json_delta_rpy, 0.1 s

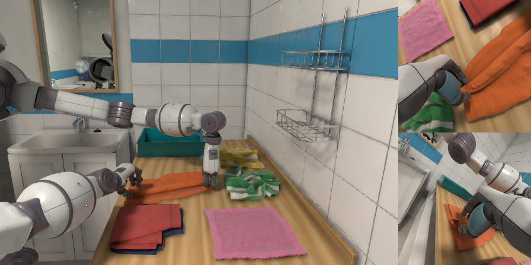R 593 31 46, 23 50 -83, 33 76 55, 27, tips 22 34 153, 30 82 155, 6 81 154. L 894 110 43, -6 55 -83, -8 83 56, 27, tips 22 -34 153, 30 -81 154, 6 -81 154. Base. Camera 732 -986 543, 11 96 -26, 99 -12 1

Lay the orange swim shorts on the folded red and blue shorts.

{"right": {"position": {"x": -0.1, "y": -1.7, "z": 0.0}, "grip": 0.21}, "left": {"position": {"x": -0.1, "y": -1.2, "z": 0.3}}}
